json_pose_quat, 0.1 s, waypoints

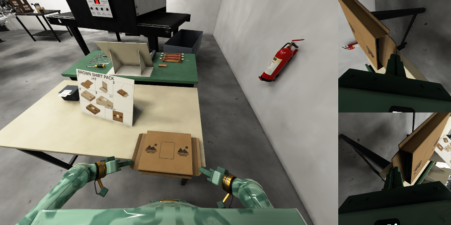R 276 -163 823, 52 55 -65, 7 74 67, 2. L 311 204 822, 42 -63 -65, 6 74 -68, 3. Base. Head 0 49. Camera 125 0 1425, 66 0 -75, 0 -100 0
{"right": {"position": [0.276, -0.163, 0.823], "rotation": [0.242, 0.128, 0.900, 0.338], "gripper": 0.002}, "left": {"position": [0.311, 0.204, 0.822], "rotation": [0.212, -0.054, 0.907, -0.360], "gripper": 0.003}, "base": [0.000, 0.000, 0.000], "head": [-0.001, 0.852]}

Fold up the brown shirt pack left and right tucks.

{"right": {"position": [0.315, -0.157, 0.825], "rotation": [0.242, 0.076, 0.961, 0.114], "gripper": 0.000}, "left": {"position": [0.348, 0.183, 0.824], "rotation": [0.232, 0.008, 0.963, -0.134], "gripper": 0.000}, "base": [0.000, -0.001, 0.000], "head": [-0.006, 0.852]}
